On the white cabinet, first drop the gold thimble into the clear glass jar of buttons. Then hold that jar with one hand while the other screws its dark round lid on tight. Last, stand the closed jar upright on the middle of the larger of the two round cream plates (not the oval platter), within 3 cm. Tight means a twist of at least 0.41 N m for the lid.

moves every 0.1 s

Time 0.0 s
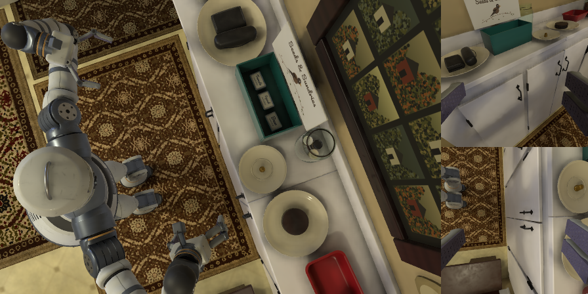C584 R485747220512593535593476529120e461738152 L419745334592533479475509404120e369788372

hold
R500500500501500501500
R501500501504500502460
R503500504512499507460
R505500508523497513460
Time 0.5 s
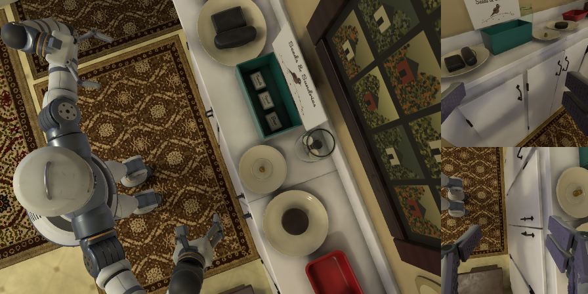C584 R486747221506589545594479528081e461740151 L419745334592533479475509404120e369788372

R508501513536497519460
R510500517547499523462
R514499518553503526500
R517498519553508527500
R520499519549515527500
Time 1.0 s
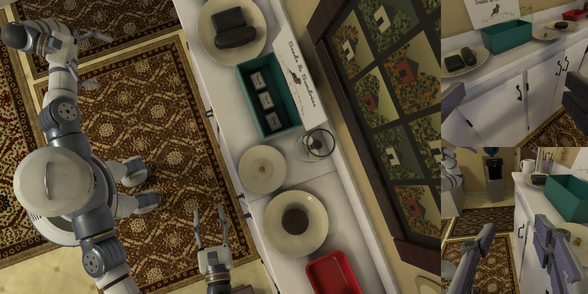C584 R492747231485525596599501515043e456761138 L419745334592533479475509404120e369788372

R521501518543520527500
R521504517533524525500
R522507517524526524500
R522510518513527521500
R522515518504527518500
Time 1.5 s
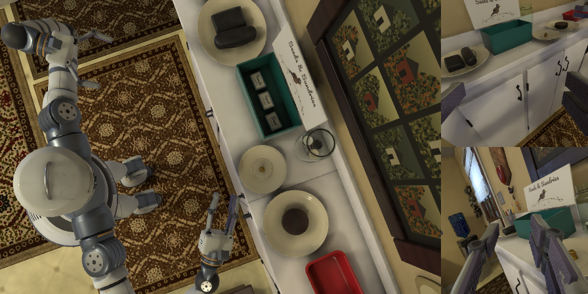C584 R503749240526483595591538482042e447770132 L419745334592533479475509404120e369788372

R515512515499521513500
R508508510497513507500e506493503
R505504505496508503500e502487502 Le502501500
R504503503496505502500e501487502
R504504504496505502500e502488502 Le501501501
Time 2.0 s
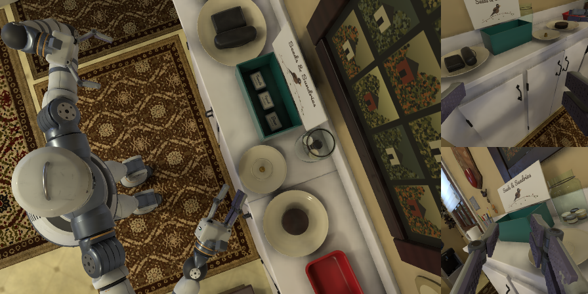C584 R507752243545491589581546463042e449766133 L419745334592533479475509404120e370788371

R504504504496505502500
R504504504496505502500
R504503504496505501500
R504504504496504501500
R504504504496504502500
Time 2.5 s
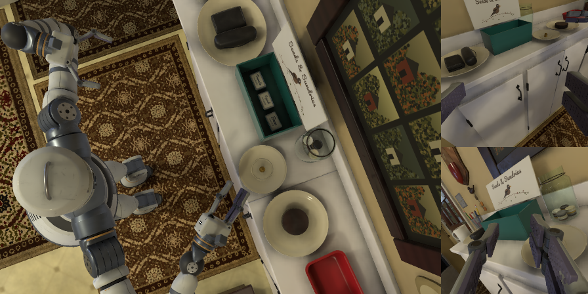C584 R509754245552498585577545454042e451762135 L419745334592533479475509404120e370788372

R507505506492506502500
R512510511483512503500e513467517
R517516516473516504500e520453530
R518521518465516506500e523446543
R517520517463514507500e523449552
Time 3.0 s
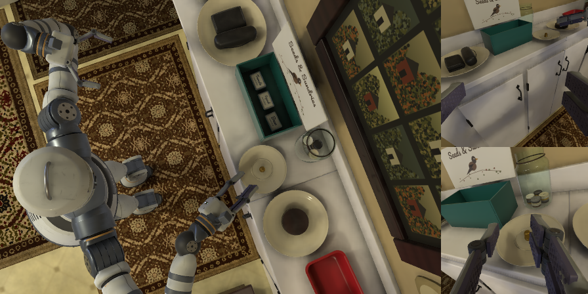C584 R517761251568533566561525425042e458744146 L419745334592534479475509404120e370788372

R515519515465512509500e523460555
R511516512470510510500e522474552
R507511509478507509500e518487541
R504508506487504507500e513497526
R502503503494502504500e508501513
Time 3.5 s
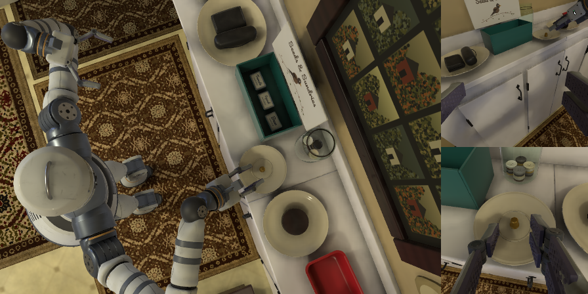C584 R521767256567564538549500413042e468732168 L419745334592534479475509404120e370788372

hold
hold
hold
hold
R504503502500500499492
R508508505
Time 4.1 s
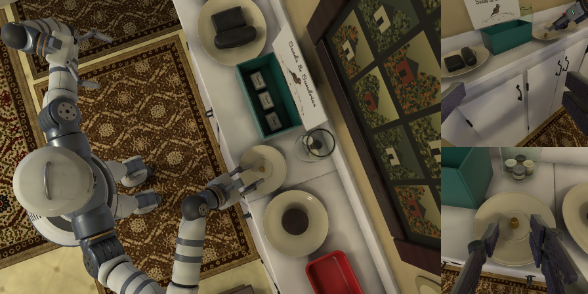C584 R522767257567564537548500412042e469733169 L419745334592533479475509404120e370788372

R515514509
R520518512
R518517511
R512511508
R505505503
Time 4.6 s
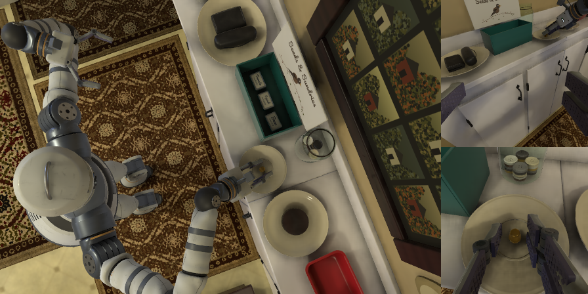C584 R530775261567564537548500412034e473735175 L419745334592534479475509404120e370788372

hold
R500500500
R500500500500500500466
hold
hold
hold
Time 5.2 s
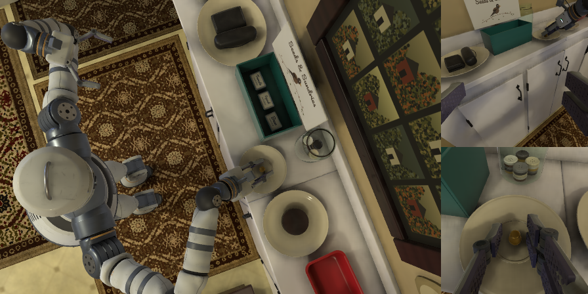C584 R530775261567564537548500412028e473736175 L419745334592533479475509404120e370788372

hold
hold
R500499500
R500494500
R500485501
R501469501
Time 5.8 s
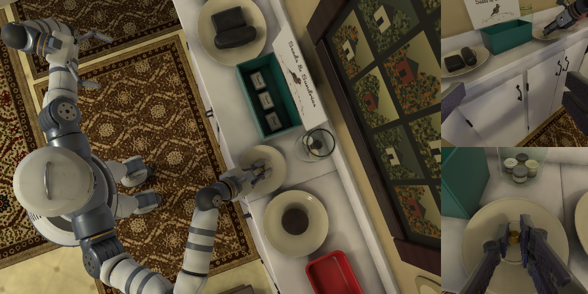C584 R530772261567564537548500412015e473735175 L419745334592533479475509404120e370788372

R504455502501499499500
R512447505502498497500
R521447509503497495500
R529448513504496492500
R534451515506495491500
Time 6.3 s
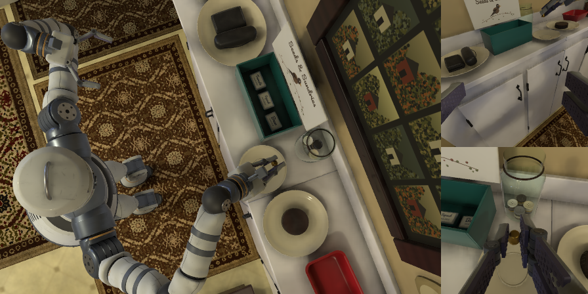C584 R538748265569560542552500415015e471729181 L419745334592533479475509404120e370788372

R537461516506495490500
R539472516507495490500
R540485517507495489500
R540495517508494489500
R538499515507495490500
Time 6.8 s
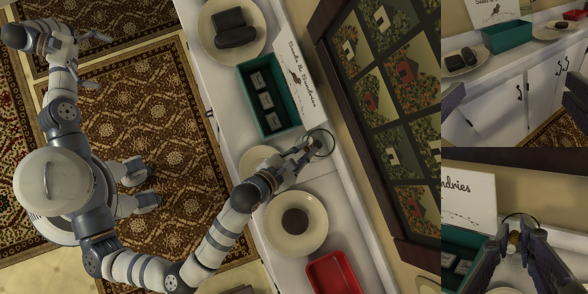C584 R557735273572544554560500420015e476733192 L419745334592534479475509404120e370788372

R533501513506496492500
R522500509505497494500
R512501505
R505500502501500498500
hold
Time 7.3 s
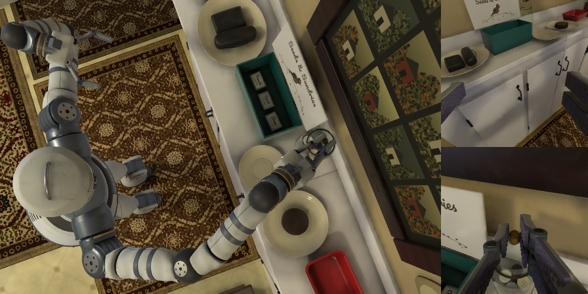C584 R566735277572534560564500423015e479739198 L419745334592533479475509404120e370788372

hold
R500501499
hold
hold
R500500500500500500520
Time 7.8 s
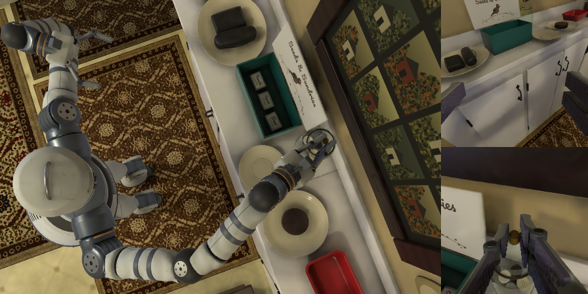C584 R567735277573534560564500423015e479739198 L419745334592533479475509404120e370788372

hold
hold
hold
hold
hold
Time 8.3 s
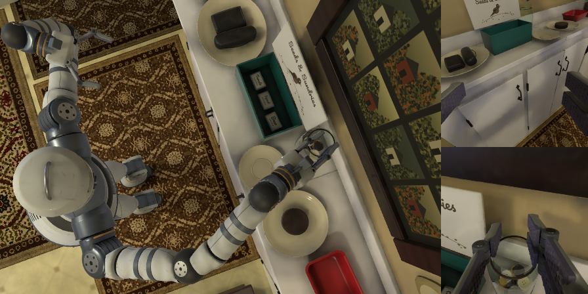C584 R567735277573534560564500423035e479739198 L419745334592533479475509404120e370788372

R499500498
R498500495500501500500
R494500485500504501540
R488500471499507501540
R483502457499511502540
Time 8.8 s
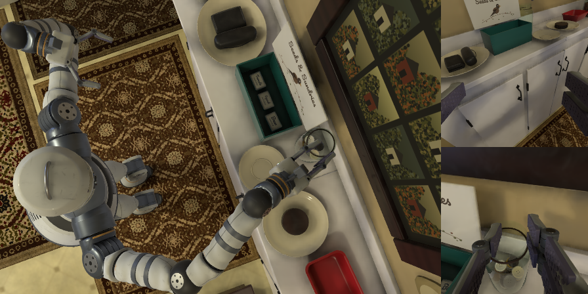C584 R563735269576535554558500419035e478737191 L419745334592533479475509404120e370788372

R480506448498513502540e487492453
R479514446498514503540
R481525448498513503536
R482533452499513503500
R482538453499512503500
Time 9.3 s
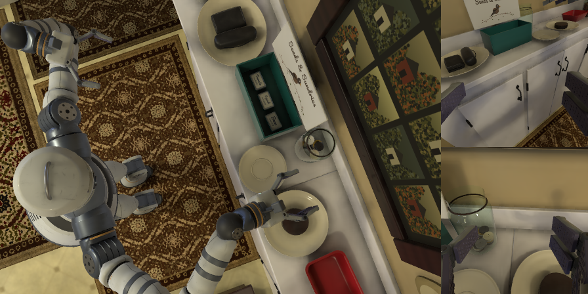C584 R553746243586537535538500407097e471736168 L419745334592533479474509404120e370788372

R482539454499512504500
R483539455499512504500
R484540458499511503500
R486542463499510503500
R490538472499508503500
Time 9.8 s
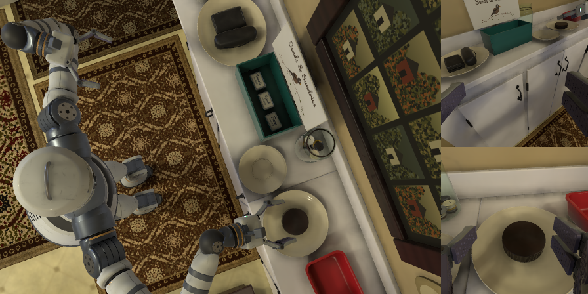C584 R544766223589541519520501402098e465746152 L419745334592533479475509404120e370788372

R495526485
R498514494499502501500
hold
hold
hold
R504502501500500500496
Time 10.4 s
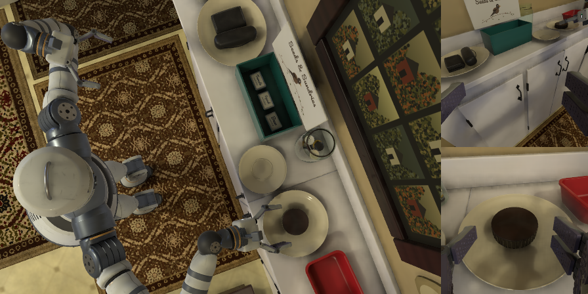C584 R544771220589542516518500402098e464749149 L419745334592533479475509404120e370788372

R510505502
R520510504
R526512506
R523511505500500500500
R515507503
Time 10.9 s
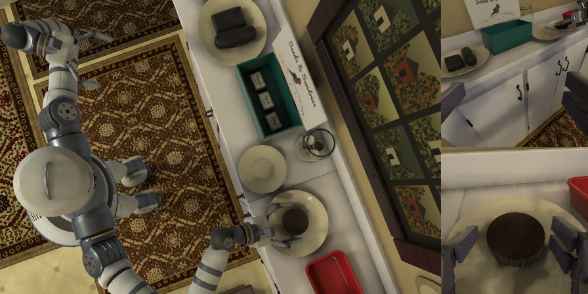C584 R553775222589543516518500402094e468749154 L419745334592534479475509404120e370788372

R507502501500500500500
hold
hold
R500500501500500500460
R500500500500500500460
R500500500500500500460
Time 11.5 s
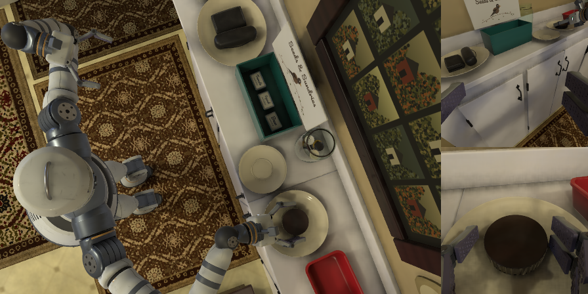C584 R555776222589543516517500402094e469749155 L419745334592533479475509404120e370788372

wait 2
R500500500500500500460
R500500500500500500490
R500500500500500500490
R500499500500500500490
R500494500
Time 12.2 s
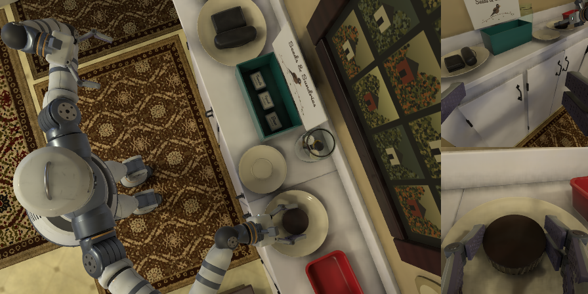C584 R555775222589543516518500402078e469749155 L419745334592533479475509404120e370788372

R500485501
R500470503500499499500
R500456507500497499500
R500450518500492498500
R499449530501487496500
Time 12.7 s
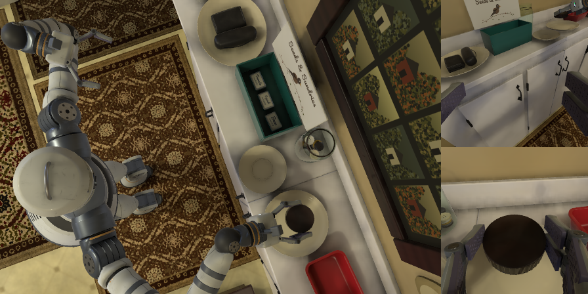C584 R555757227588541523525500403078e468743157 L419745334592533479475509404120e370788372

R499452539502484494500
R499454543503482493500
R499460545503480493500
R498467547504479493500
R498481547504480493500
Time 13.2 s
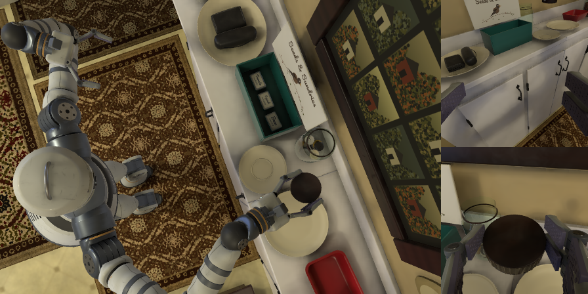C584 R554737250580531552554500416078e470737166 L419745334592534479475509404120e370788372

R498492546504480494500
R499498538504483495500
R499500529504487496500
R499501516503493497500
R500501507501497499500
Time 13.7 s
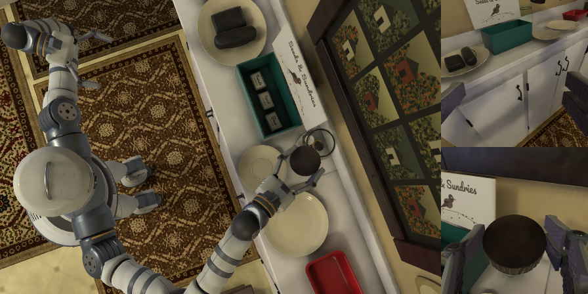C584 R554736265568523569571499430078e475739173 L419745334592534479475509404120e370788372

hold
hold
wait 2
R501501501
R504502504
R510504509
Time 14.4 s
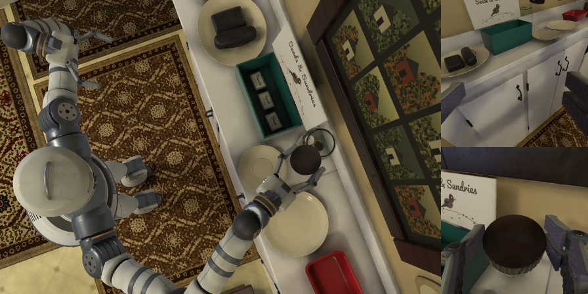C584 R555736265568523570572499430078e475740174 L419745334592533479475509404120e370788372

R516505515
R520504520
R523503523500500500500
R523501521
R520500518
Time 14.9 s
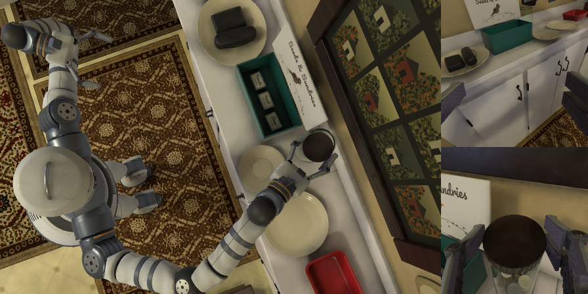C584 R564738275567524570572499431078e480742188 L419745334592534479475509404120e370788372

R513499512
R508500507
R505501503498501502500
R503502502495500506500
R503503502491500509500
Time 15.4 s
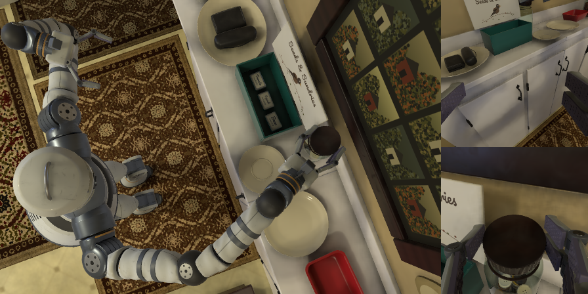C584 R569739278567528569572500431078e481744197 L419745334592534479475509404120e370788372

R502504502489500511500
R500506502492500508500
R498506501496500504500
R499506499
R499505499
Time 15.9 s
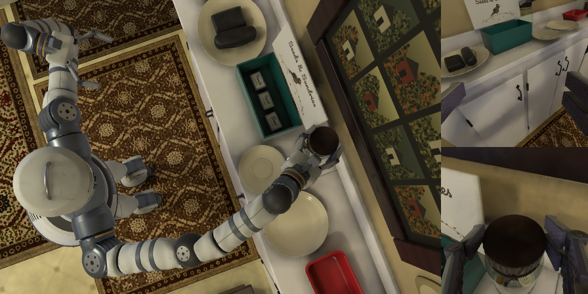C584 R568741278562543565572500431078e480742207 L419745334592533479475509404120e370788372

hold
hold
hold
R500502500500500500514
hold
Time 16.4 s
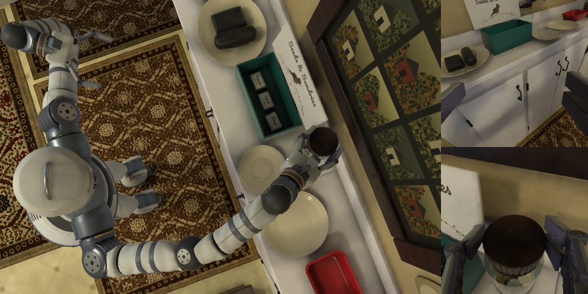C584 R568742278563542565572500431078e480742205 L419745334592533479475509404120e370788372

hold
hold
hold
hold
hold
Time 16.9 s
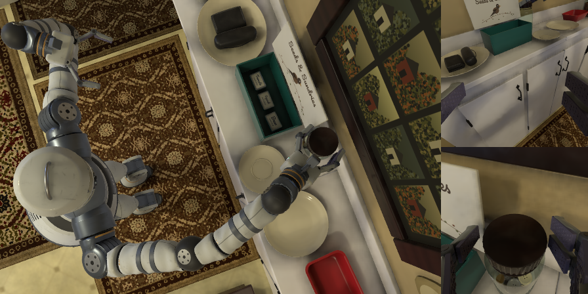C584 R568742278562543565572500431092e480743205 L419745334592533479475509404120e370788372

R500499500
R500500500500500500514
R498500499
R497503497501501500500
R495508497502501498500
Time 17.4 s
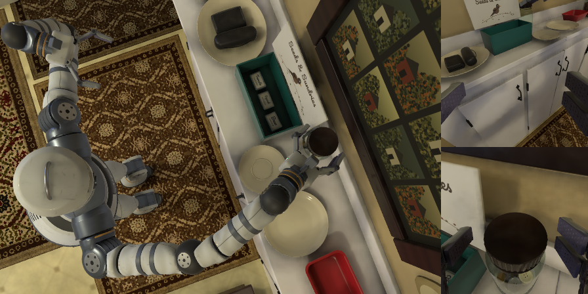C584 R567743278563542565572500430106e480742203 L419745334592533479475509404120e370788372

R496519497504503496500
R497529498507504493500
R499535499508504492500
R499536499508503492500e503509479
R499534501507503493500e506519486 Le499500500
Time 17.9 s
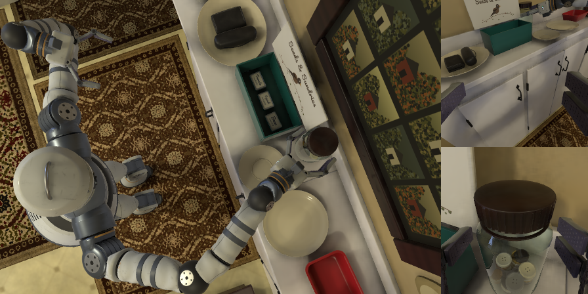C584 R567758277572526564567499426106e481745189 L419745334592533479475509404120e370788372

R502533505507503493500
R507528508507503493500
R511520508505502495500
R511510507503501497500
R507502504
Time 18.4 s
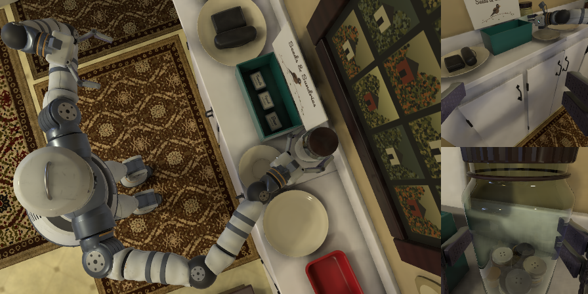C584 R570768281576515564565500424106e486760190 L419745334592533479475509404120e370788372

R503501501
hold
hold
hold
R500500500500501500460
R500500500500501500460
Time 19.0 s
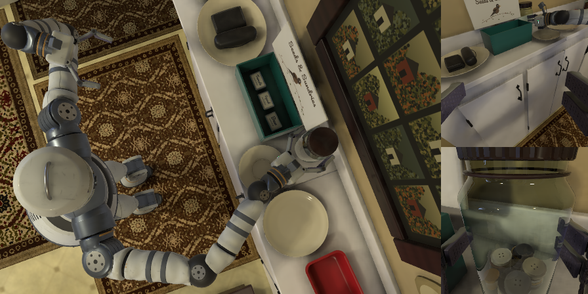C584 R570768281576515563564500423106e486760190 L419745334592533479475509404120e370788372

R500500501500500500460
hold
hold
R500500499500500500460
R499500500500500500490
R499500500500500500490
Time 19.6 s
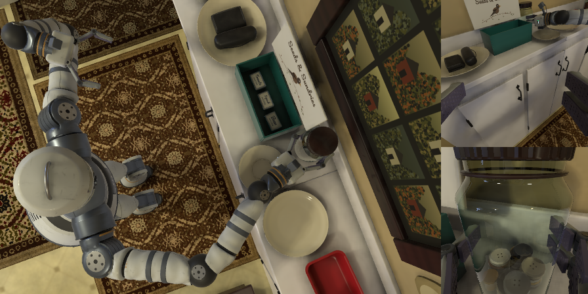C584 R571768281576515563564500423089e486760190 L419745334592533479475509404120e370788372

R499499500500500500490
R498498497
R496494493
R492486487
R490478482
R490473482
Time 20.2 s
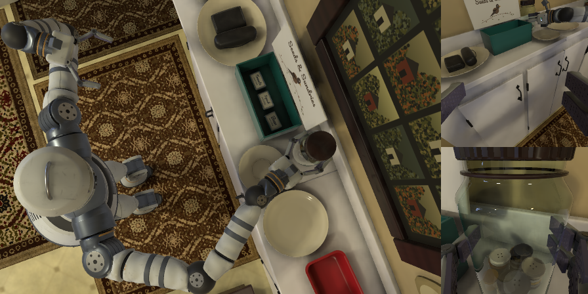C584 R568764276576514563564500423089e485758185 L419745334592533479475509404120e370788372

R492471486
R495475492
R498481497
R500488499
hold
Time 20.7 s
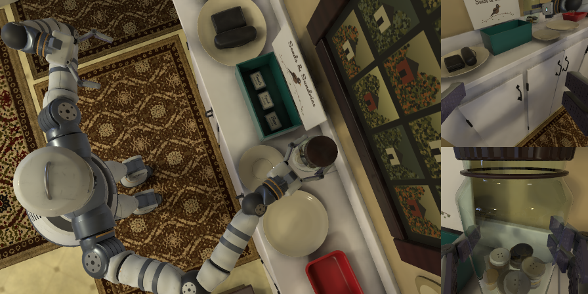C584 R566753272576515563564500423089e482750182 L419745334592533479475509404120e370788372

hold
hold
R498499500 L501499499499499501500
R495499499500499499500 L502498498497498502500e489494500
R487499495499497498500 L505495494494496506500
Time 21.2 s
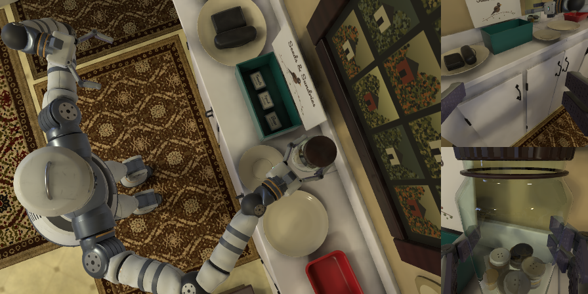C584 R564753272576514564565499424089e482750181 L420745333591535480476506403120e368787372

R479500492498495497500 L509493490490493509480e468468498
R468499489498493495500 L513490486486489512500e463453495
R459500488497491494500 L515488483483486514500
R451500492497489493500 L516487482482485515500
R447500500497489493500 L516487482483484514500e484438484
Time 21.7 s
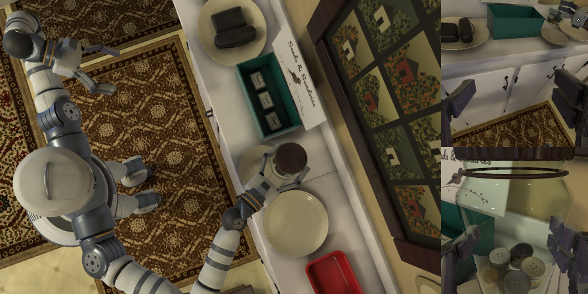C584 R545753267568510573574489433089e477752166 L427739326584553488500477403100e352762369

R443500511497489493500 L516487483483484513500e492441481
R442499518497489493500 L516488483484484512500e498446479
R442498523498489493500 L515488484484483512500e501449477
R442500524498490494500 L515488484485483511500e506453476
R442499525498490493500 L515487485486482511500e513458477
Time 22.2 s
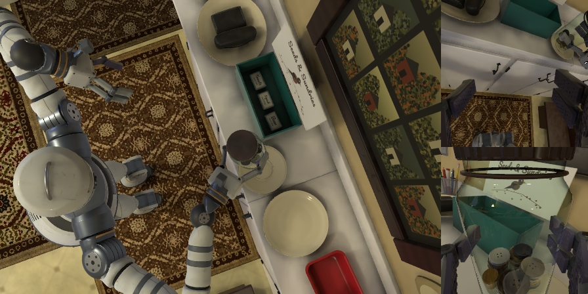C584 R517753277556506583581477447089e476754162 L435733317572569495535457417100e350734358

R441500526498490493500 L515488485486482511500e517461477
R441499525499490493500 L514489484487481511500e520465476
R441499525499490493500 L514488484487481510500e524468478
R443500525499490493500 L515489484487480510500e530473480
R444499527499490492500 L515488484488480510500e533476481
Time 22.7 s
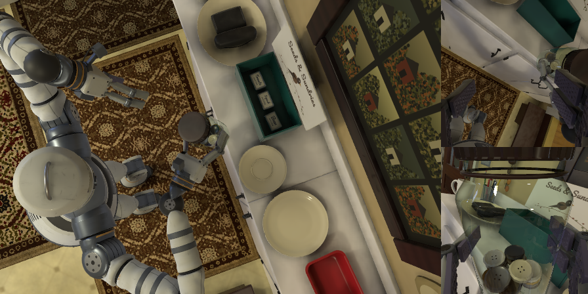C584 R488753290543502590585466461089e479752170 L442727309558582500569452446100e362716346

R450501530499490493500 L516490485489480510500e536481482
R456501533500490493500 L516491486490482509500e536486485
R468503533500492494500 L517497491493487506500e531493491
R479504529500493494500 L518503496496492503500e525498497
R488505520 L516506499e517501501
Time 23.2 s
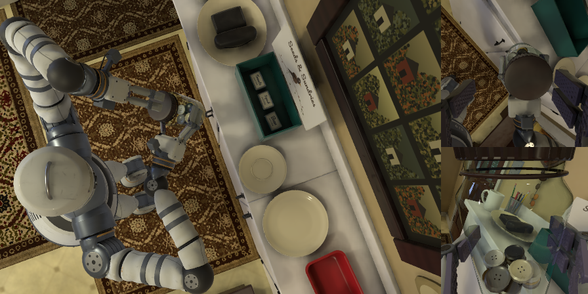C584 R471754304531498595586457472089e483751189 L450725304547588502584456469100e378710339

R495505511500498498500 L513506500
R498503505 L508504500
L504502500
hold
hold
hold
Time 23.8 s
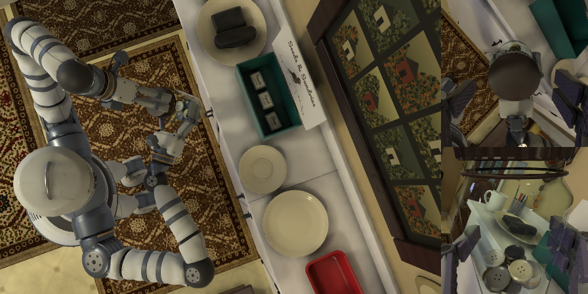C584 R470755307529498596585455473089e484752192 L454726304547588502584456470100e381710339

L502503500500500500493
L504508501
L507515501
L510520501
L509518501
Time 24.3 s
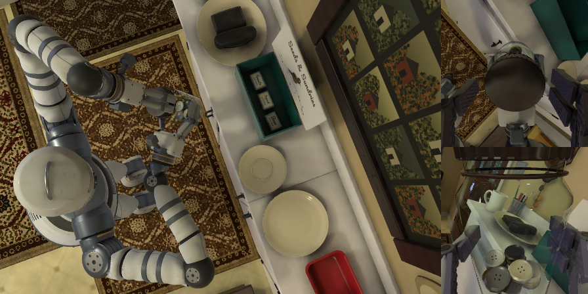C584 R470755307529498596585455473089e484752192 L457733305547588502585456470093e382711341

L506512500
L502505500e504503504
hold
hold
L500500500500500500460
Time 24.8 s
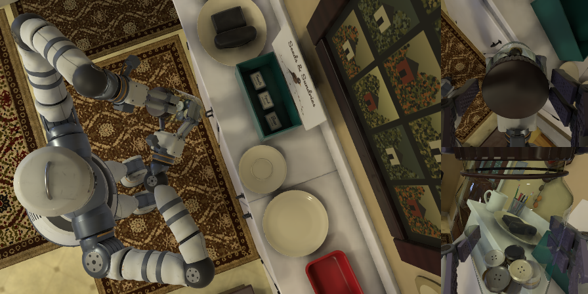C584 R470755307529498596585455473089e484752192 L458735305547588502584456470093e384712342

L500500500500500500460
L500500500500500500460
hold
L500500500500500500460
L500500500500500500490
L500501500501502501490
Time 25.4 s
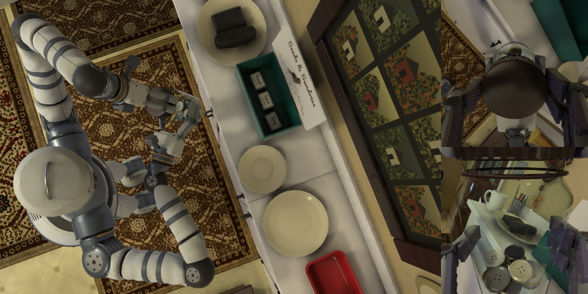C584 R470755307529498596585455473089e484752192 L458735305547588502584455470079e384713342

L500501500506512501490
L499501500513525501500
L499500500521538501500
L499501500526547502500
L500501500528552502500
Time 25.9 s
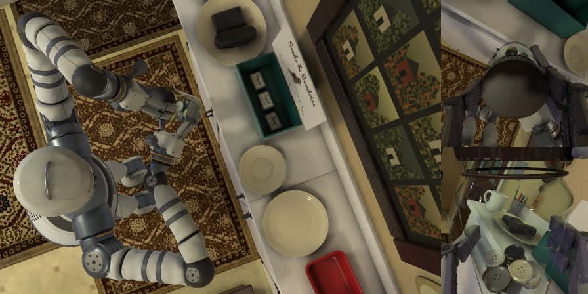C584 R470755307529498596585454473089e484752192 L458735305548588502559470425079e387714345

L500501501528553503500
L499501501529553503500
R501499499501499501500 L499500501528553502500
L499500501528553502500
L499500501529553502500
